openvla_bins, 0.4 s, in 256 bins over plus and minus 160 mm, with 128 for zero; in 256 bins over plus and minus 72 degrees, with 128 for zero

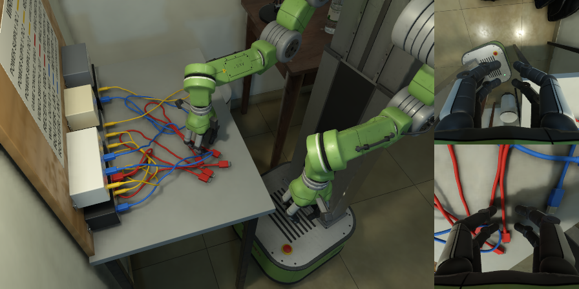R -46 -5 1058, -1 63 78, 56 -64 53, 30, tips 18 -24 147, 18 22 146, -18 22 147, -18 -23 147. L 215 172 878, -1 63 78, -98 15 -14, 20, tips 18 18 147, 18 -18 147, -18 -18 147, -18 18 147. Base. Camera 841, 0 -63 -78

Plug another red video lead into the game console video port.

128 114 110 128 128 128 57 128 131 127 128 128 128 128 128 128 128 129 128 128 128 128 128 128 128 40 128 128 128 128 128 128 128 128 128 128 128 128 128 128 128
